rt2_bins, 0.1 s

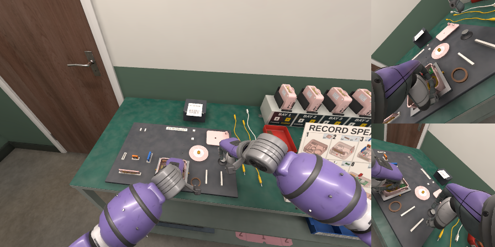R 422 -107 123, 0 0 -100, 93 36 0, 17, tips 15 24 124, 15 70 126, 6 44 74, -10 40 66. L 399 66 22, 1 9 -100, -100 4 -1, 0, tips 18 -37 106, 20 -51 109, 6 -45 62, -11 -43 56. Base. Head 5 45. Camera 101 6 624, 71 6 -70, 8 -100 0

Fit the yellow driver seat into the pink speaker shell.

0 143 125 118 128 128 118 208 128 128 128 128 128 128 128 128 128 128 128 128 128 128 128 128 128 128 255 128 129 128 128 127 128 128 128 128 128 128 128 128 128 128 128 128
